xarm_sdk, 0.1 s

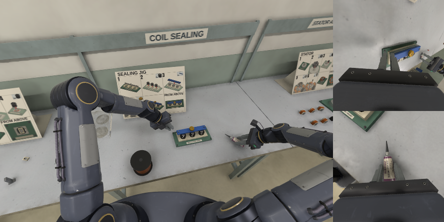R 453 -413 20, 29 46 -84, 84 -55 -1, 30. L 513 -24 64, 8 -56 -82, 11 -81 57, 9. Base. Head 0 49. Camera 52 -2 741, 66 0 -75, 0 -100 0
right.set_servo_cartesian([453.2, -413.0, 20.4, -179.3, -33.2, 56.3])
right.set_gripper_position(235)
left.set_servo_cartesian([513.0, -24.2, 63.8, 145.4, -0.1, 8.0])
left.set_gripper_position(73)
base.move(0.0, 0.0, 0.0)
head.move(0.0, 48.8)

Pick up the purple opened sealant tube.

right.set_servo_cartesian([454.2, -410.7, 45.5, -179.5, -31.0, 56.4])
right.set_gripper_position(227)
left.set_servo_cartesian([512.9, -23.9, 64.0, 145.4, -0.1, 8.0])
left.set_gripper_position(75)
head.move(-0.2, 48.8)
